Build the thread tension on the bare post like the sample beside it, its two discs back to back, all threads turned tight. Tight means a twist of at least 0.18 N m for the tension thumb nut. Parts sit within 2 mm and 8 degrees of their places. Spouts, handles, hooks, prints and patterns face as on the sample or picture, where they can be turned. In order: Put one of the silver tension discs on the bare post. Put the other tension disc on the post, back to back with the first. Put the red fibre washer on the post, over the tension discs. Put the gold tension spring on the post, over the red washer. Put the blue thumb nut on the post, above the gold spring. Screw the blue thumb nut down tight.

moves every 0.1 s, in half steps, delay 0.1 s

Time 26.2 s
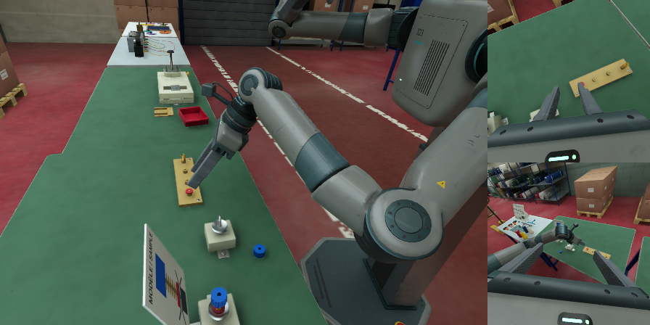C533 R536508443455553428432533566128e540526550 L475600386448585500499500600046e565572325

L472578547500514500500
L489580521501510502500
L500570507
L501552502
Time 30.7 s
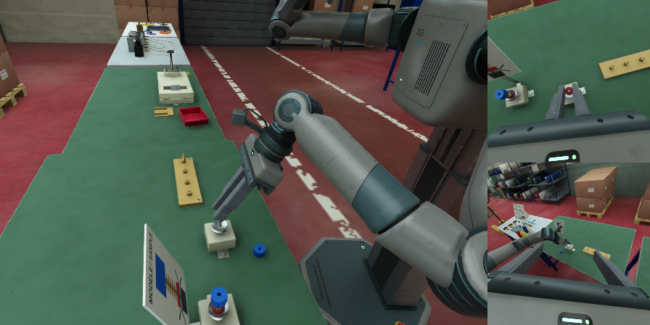C533 R537508443455553428432533566128e540526550 L493603358448585492484500599019e584572306

L503512501
L503512501
L503512501
L501512502
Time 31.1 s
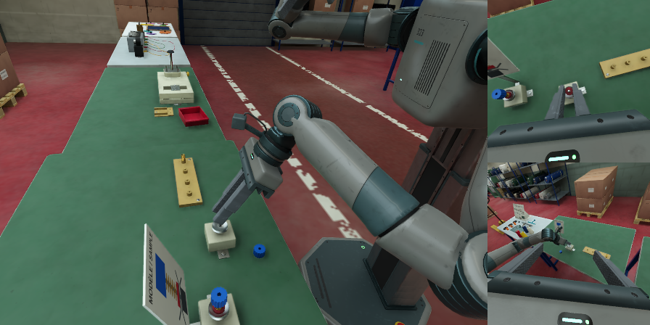C533 R537508443455553428432533566128e540526550 L493605358448585492484500599019e585572306

L501512502
L501512502
L503512501
L503510501
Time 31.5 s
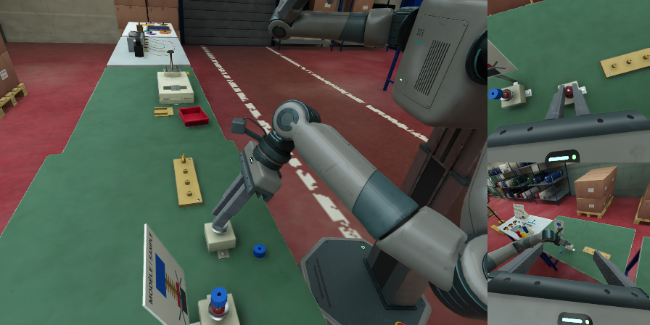C533 R537508443455553428432533566128e540526550 L493607358448585492484500599019e586573306

L503506501
hold
hold
hold
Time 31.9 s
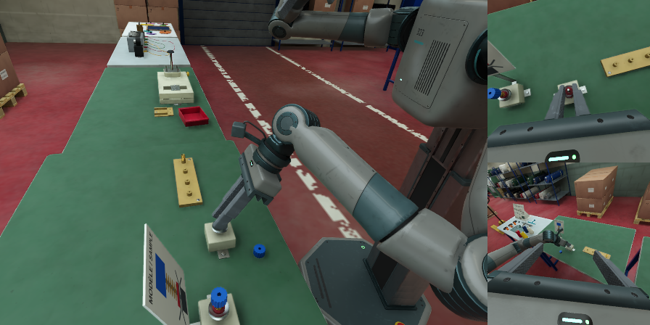C533 R537508443455553428432533566128e540526550 L493609358448585492484500599019e586574306

L501498502500500500515
hold
hold
L503498501
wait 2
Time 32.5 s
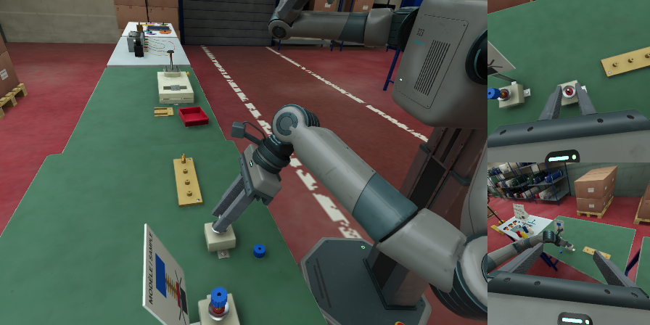C533 R537508443455553428432533566128e540526550 L493609358448585492484500599034e586574306

L503486501
L503468501
L497444511498502501500
L488428531498504501500
L474432560500508500500
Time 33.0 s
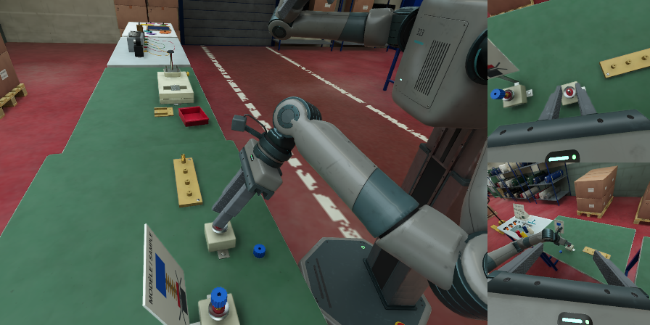C533 R537508442455553428432533566128e540526550 L493604358448585491484500599034e585573306

L459452590500514500500
L449476613500518500500
L443492626499520503500
L442498631499520503500
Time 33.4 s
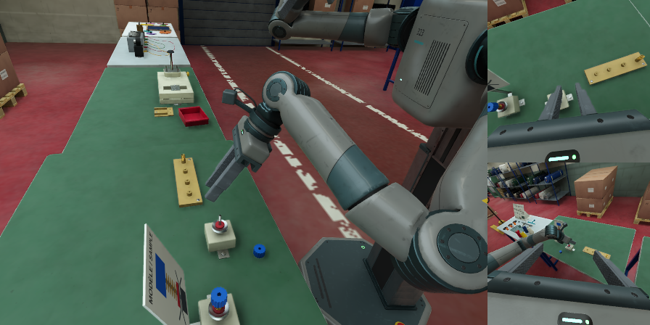C533 R536508443455553428432533566128e540526550 L487597372448585495491500600034e575571314

L441500634499522503500
L441498634501522502500
L440500632501522502500
L440500632501522502500
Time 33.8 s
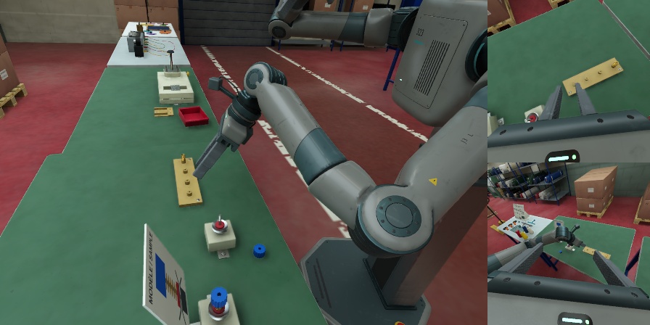C533 R537508443455553428432533566128e540526550 L476598395447585502504500600034e560572332

L440500632501522502500
L441500634499522503500
L441498634500522504500
L445508629500522504500
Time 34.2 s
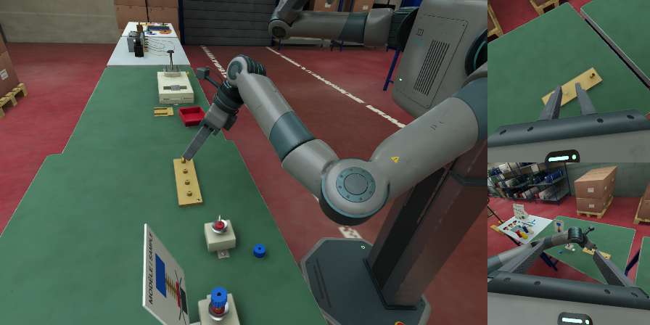C533 R536508443455553428432533566128e540526550 L467598413447585507514500599034e553571343

L448520618502522503500
L459542595501518502500
L472560562501514502500
L485572533
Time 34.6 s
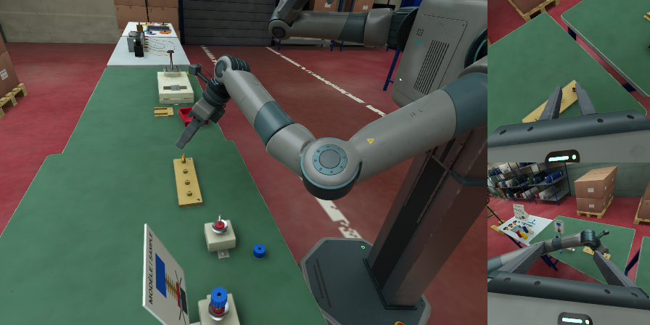C533 R536508443455553428432533566128e540526550 L459602431447584513525500597034e547569358

L496572512
L501558502
L504544500
L502526499
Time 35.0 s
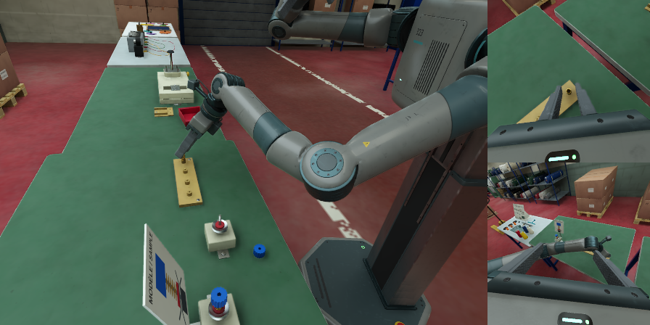C533 R537508443455553428432533566128e540526550 L458613434447584515527500596034e549573361

L502514499
hold
hold
hold
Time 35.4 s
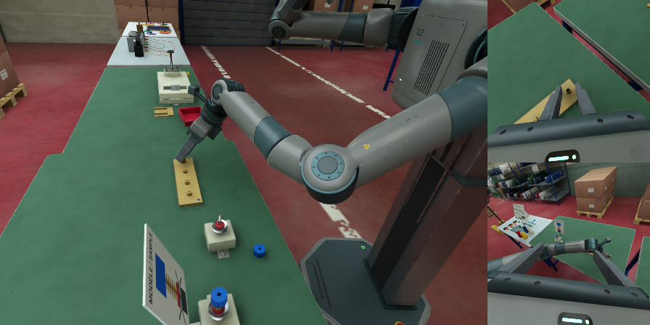C533 R537508443455553428432533566128e540526550 L458615434447584515527500596034e550575361

hold
hold
hold
L502498496
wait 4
L503498498500500500475
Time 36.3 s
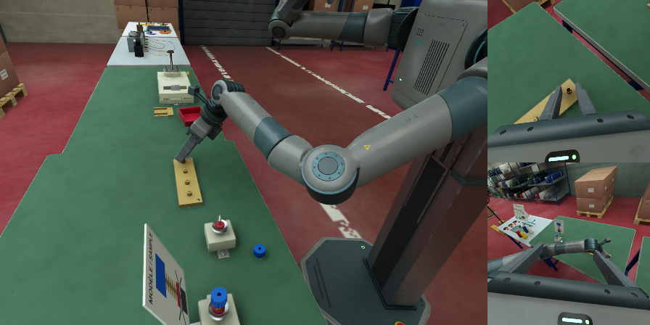C533 R537508443455553428432533566128e540526550 L458615433447584515527500596034e550575361

hold
hold
hold
L502492499
L502482499500500500497
